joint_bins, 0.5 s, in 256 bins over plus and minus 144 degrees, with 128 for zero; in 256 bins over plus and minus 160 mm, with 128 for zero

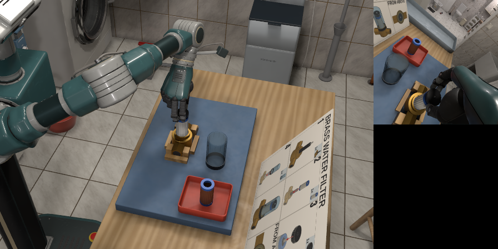R joints 121 -10 -112 68 -61 115 -15, 490 92 164, 1 0 -100, -14 -99 0, 30, tips 15 23 124, 24 68 125, 7 69 125, -10 42 56, -22 42 51. Torso joints 605. Camera 629 -849 1061, -9 70 -70, 99 15 1

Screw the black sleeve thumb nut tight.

127 131 133 135 118 127 120 100 127 120 129 129 134 129 128 133 128 128 127 128 128 128 128 129
